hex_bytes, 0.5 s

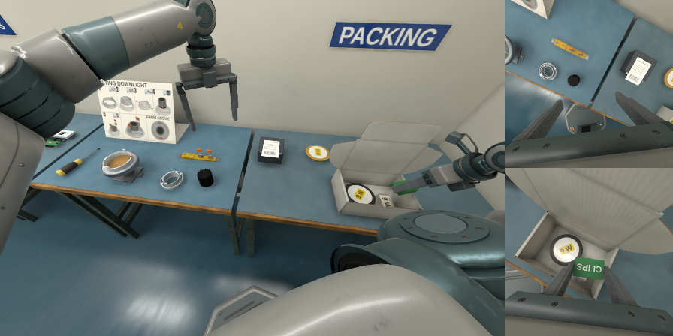R 532 485 353, -7 93 36, 98 -1 21, 69. L -122 308 486, 0 100 0, 90 0 43, 128. Base. Camera 1410, 0 74 67, 100 0 0

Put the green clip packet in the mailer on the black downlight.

9A44BA8F06D07F7AE67A87FA8017FC800800800000800800800
